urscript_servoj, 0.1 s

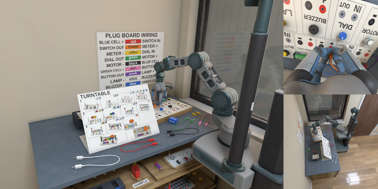R joints 29 -44 36 77 0 66 -50, 651 42 72, 0 0 -100, 41 91 0, 6, tips 0 -8 159, 9 0 160, 0 17 156, -17 0 157. Torso joints 562. Base. Camera -468 866 610, 81 -49 -33, -51 -86 2
servoj([0.4982, -0.7619, 0.6324, 1.3467, -0.0037, 1.1601, -0.8777])
rq_move(245)
set_thumb([0.000, -0.008, 0.159])
set_index([0.009, 0.000, 0.160])
set_middle([0.000, 0.017, 0.156])
set_ring([-0.017, 0.000, 0.157])
set_torso([0.562])
set_base([0.000, 0.000, 0.0000])

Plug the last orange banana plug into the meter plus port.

servoj([0.5036, -0.7686, 0.6251, 1.3587, -0.0047, 1.1552, -0.8758])
rq_move(255)
set_thumb([0.000, 0.019, 0.140])
set_index([-0.031, 0.000, 0.129])
set_middle([0.000, -0.015, 0.135])
set_ring([0.017, 0.000, 0.135])
set_base([0.000, 0.000, 0.0003])
